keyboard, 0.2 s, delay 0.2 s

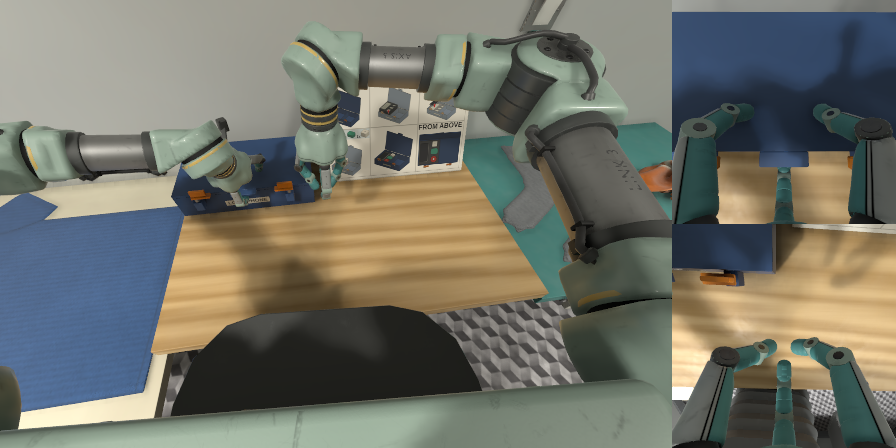R -26 397 394, 0 100 1, 94 0 -34, 20, tips 0 -18 147, 15 9 147, -16 9 147. L -229 457 476, -8 82 57, 80 -29 53, 76, tips 0 46 147, 40 -23 147, -40 -23 146. Base. Head -4 53. Camera 546, 0 80 60, 100 0 0

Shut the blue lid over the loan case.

R> a16 f3 w9 x1 L> a4 r15 s10 k1 x25 thumb 0 -8 0 index -6 3 0 middle -8 -5 0
